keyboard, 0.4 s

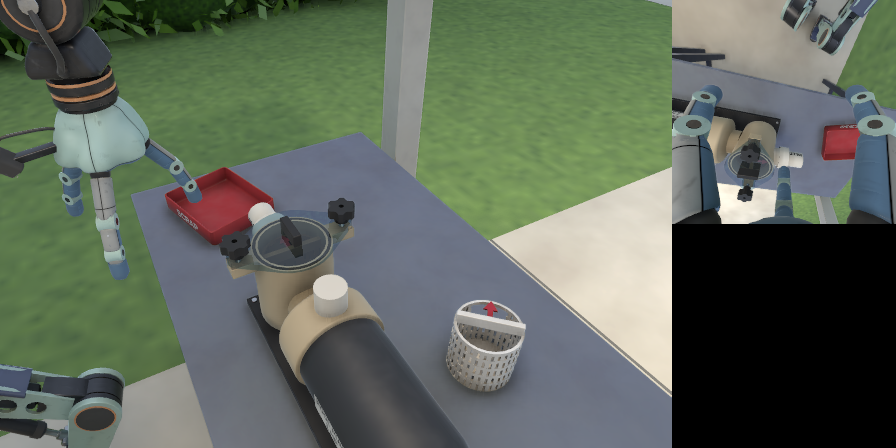R -249 356 453, -1 100 0, -18 0 98, 142, tips 0 -82 147, 71 41 147, -71 41 147. Base. Camera 1248, -1 63 78, 100 2 0

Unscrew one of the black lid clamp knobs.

B 58 -57 7.6
